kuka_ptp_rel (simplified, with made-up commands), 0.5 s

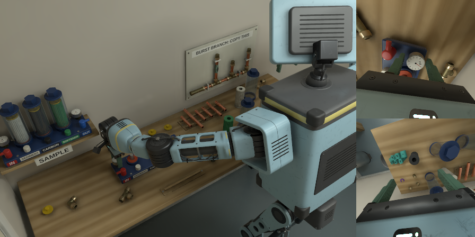R joints 108 65 -87 112 -82 98 -131, 402 -331 270, 0 1 -100, 0 100 1, 110. L joints 78 58 -79 48 85 -78 -99, 490 604 58, -1 1 -100, 100 2 -1, 56. Torso joints 510. Base. Camera -504 876 1190, 64 -39 -67, -54 -84 -2

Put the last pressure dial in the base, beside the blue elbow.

R: PTP_REL {A1 -0.30, A2 -0.06, A3 -0.19, A4 -0.11, A5 -0.09, A6 -0.18, A7 -0.08}
L: PTP_REL {A1 5.81, A2 5.28, A3 -2.77, A4 11.30, A5 0.07, A6 -4.36, A7 8.81}
SET_torso({t1 1.2})
